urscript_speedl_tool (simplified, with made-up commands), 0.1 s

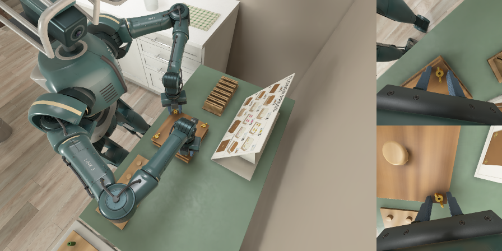R -15 769 334, 0 100 1, 98 0 -18, 35. L -72 769 554, 0 100 0, 99 0 15, 38. Base. Camera 1680, -1 85 52, 100 1 0

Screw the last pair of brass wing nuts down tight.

right: speedl(in_tool([0.000, -0.001, 0.000, -0.06, -0.03, -2.08]), a=5)
right: rq_move(129)
left: speedl(in_tool([0.000, 0.000, 0.000, 0.01, 0.00, -2.08]), a=5)
left: rq_move(131)
set_base([0.000, 0.000, 0.00])
